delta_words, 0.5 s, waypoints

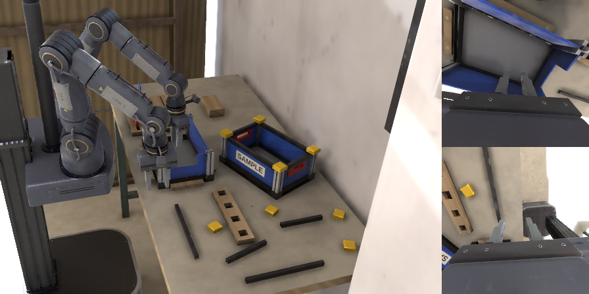R -151 940 1230, -1 100 0, -95 0 -32, 45. L -118 983 1551, 1 100 0, 57 0 -82, 26. Base. Camera 1086, 2 54 84, 100 -4 0

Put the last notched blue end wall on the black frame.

R right 0 tipaway 0 L left 77 up 21 away 180 ccw 32 B500500500
